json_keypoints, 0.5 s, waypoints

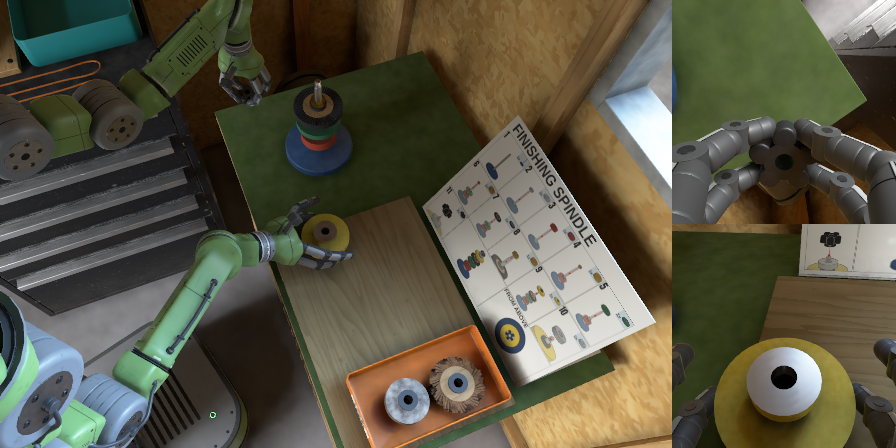R 573 -96 53, 86 -12 -50, -14 -99 0, 126, tips 18 -71 147, 18 71 147, -18 54 149, -18 -54 149. L 631 287 75, 0 0 -100, -57 82 0, 10, tips 18 13 145, 18 -13 146, -18 -22 147, -18 23 146. Base. Camera 283 -482 1073, 28 34 -90, 80 -60 2
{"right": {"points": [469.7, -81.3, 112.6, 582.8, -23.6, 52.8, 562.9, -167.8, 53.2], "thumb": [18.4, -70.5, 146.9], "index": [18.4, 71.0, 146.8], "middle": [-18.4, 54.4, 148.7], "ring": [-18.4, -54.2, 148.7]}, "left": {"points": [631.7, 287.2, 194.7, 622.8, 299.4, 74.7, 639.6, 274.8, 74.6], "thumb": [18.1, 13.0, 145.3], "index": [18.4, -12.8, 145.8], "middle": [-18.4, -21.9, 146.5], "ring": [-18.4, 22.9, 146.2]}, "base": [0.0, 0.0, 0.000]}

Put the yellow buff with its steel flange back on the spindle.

{"right": {"points": [484.0, -58.1, 178.5, 597.1, -0.2, 118.6, 577.1, -144.9, 119.1], "thumb": [18.4, -70.6, 146.8], "index": [18.4, 71.1, 146.8], "middle": [-18.4, 42.8, 149.2], "ring": [-18.4, -43.5, 149.3]}, "left": {"points": [631.4, 287.3, 195.0, 625.4, 295.3, 75.0, 636.7, 278.9, 75.0], "thumb": [18.5, 1.1, 139.6], "index": [19.4, -0.8, 141.5], "middle": [-17.4, 8.2, 132.5], "ring": [-17.4, -3.1, 136.2]}, "base": [0.1, 0.0, 0.000]}
